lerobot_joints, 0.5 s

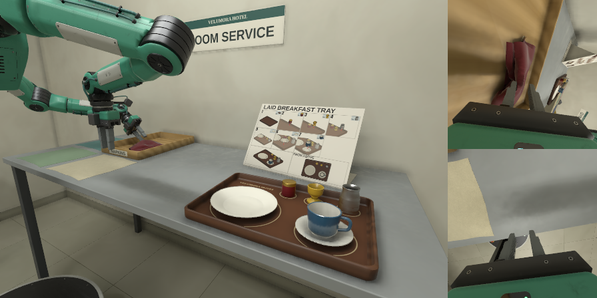R joints 58 64 -98 144 -129 81 -96, 290 -245 141, 0 -1 -100, -1 -100 1, 30. L joints 48 22 -62 64 -82 56 19, 671 26 72, 3 -76 -65, 3 -65 76, 26. Torso joints 788. Base. Camera -182 -993 335, 83 49 -25, 51 -86 0
{"right_j1.pos": 58.4, "right_j2.pos": 64.2, "right_j3.pos": -98.5, "right_j4.pos": 143.6, "right_j5.pos": -128.7, "right_j6.pos": 81.0, "right_j7.pos": -95.7, "right_grip.pos": 28, "left_j1.pos": 47.6, "left_j2.pos": 21.8, "left_j3.pos": -61.6, "left_j4.pos": 63.7, "left_j5.pos": -82.0, "left_j6.pos": 55.8, "left_j7.pos": 19.0, "left_grip.pos": 24, "t1.pos": 788.2, "forward.pos": 0.0, "left.pos": 0.0, "turn_left.pos": 0.0}

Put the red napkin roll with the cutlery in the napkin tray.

{"right_j1.pos": 58.3, "right_j2.pos": 64.1, "right_j3.pos": -98.6, "right_j4.pos": 143.6, "right_j5.pos": -128.8, "right_j6.pos": 80.9, "right_j7.pos": -95.7, "right_grip.pos": 28, "left_j1.pos": 53.2, "left_j2.pos": 23.4, "left_j3.pos": -68.1, "left_j4.pos": 70.8, "left_j5.pos": -93.6, "left_j6.pos": 59.7, "left_j7.pos": 34.4, "left_grip.pos": 31, "t1.pos": 789.1, "forward.pos": 0.0, "left.pos": -0.1, "turn_left.pos": 0.0}
